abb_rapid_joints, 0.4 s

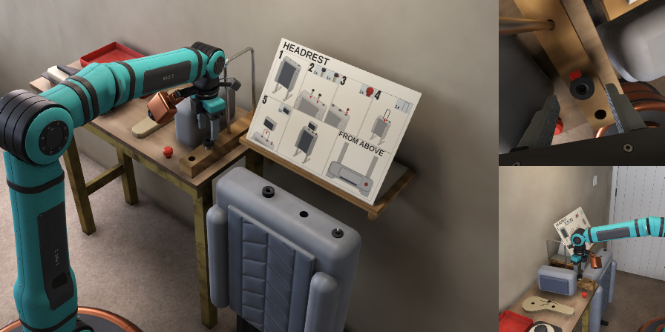R joints -25 5 102 0 73 -158, 639 264 888, 0 -1 -100, 5 -100 1, 56. Camera 27 -893 1864, 42 64 -65, 84 -54 1
MoveAbsJ [-24.7,4.7,102.0,-0.3,73.2,-158.4], vmax, fine, tool0;
g_MoveTo 56.2;

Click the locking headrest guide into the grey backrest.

MoveAbsJ [-24.7,4.9,102.4,-0.3,72.7,-160.8], vmax, fine, tool0;
